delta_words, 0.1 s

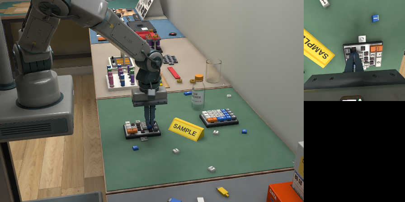R -19 613 1088, -1 100 0, -98 -1 -18, 4. Base. Camera 652, -1 44 90, 100 2 0

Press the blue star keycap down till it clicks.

R right 7 up 11 away 3 tipaway 0 open 3
